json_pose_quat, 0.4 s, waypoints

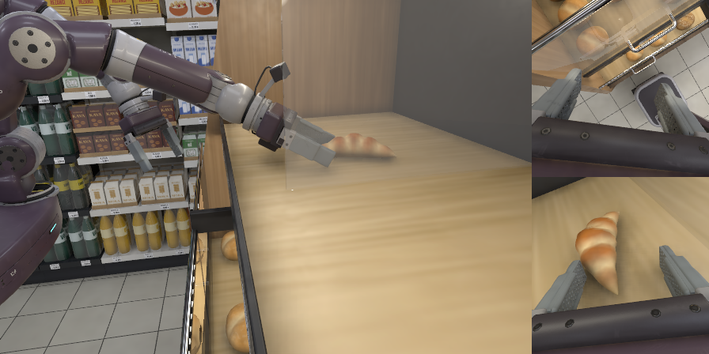R 713 -80 1323, 85 -27 -46, -31 -95 -1, 94. L 384 196 1248, 38 -21 -90, -66 -74 -10, 94. Camera 522 -685 1506, 12 93 -35, 99 -15 -4
{"right": {"position": [0.713, -0.080, 1.323], "rotation": [0.078, 0.844, -0.136, 0.513], "gripper": 0.094}, "left": {"position": [0.384, 0.196, 1.248], "rotation": [0.032, 0.907, -0.357, 0.220], "gripper": 0.094}}

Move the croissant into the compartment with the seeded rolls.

{"right": {"position": [0.728, -0.076, 1.324], "rotation": [0.080, 0.847, -0.145, 0.504], "gripper": 0.088}}
